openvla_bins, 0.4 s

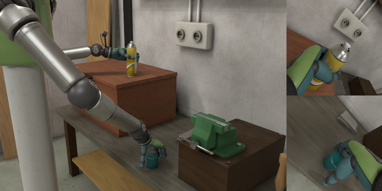R 35 289 1252, 2 95 31, 67 -24 70, 96, tips 15 -13 123, 21 105 124, 4 107 125, -12 107 122, -28 101 104. L -43 -211 1543, 78 43 -45, -59 29 -76, 23, tips 16 -25 122, 20 -64 124, 4 -62 124, -12 -71 121, -28 -77 109. Camera 693, -1 -95 -31

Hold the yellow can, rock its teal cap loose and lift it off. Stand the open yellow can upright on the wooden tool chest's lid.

128 120 125 128 128 128 255 128 128 128 128 128 128 128 128 128 128 128 128 128 128 128 128 130 129 128 128 128 57 126 155 136 128 111 133 128 122 130 128 123 129 127 124 128
